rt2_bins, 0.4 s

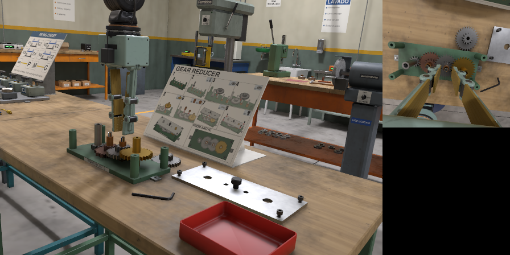R 620 -133 120, 1 -1 -100, 0 -100 1, 33. Base. Camera 37 -883 356, 74 63 -24, 66 -75 7

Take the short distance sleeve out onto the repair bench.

0 128 128 103 128 128 128 207 128 128 128
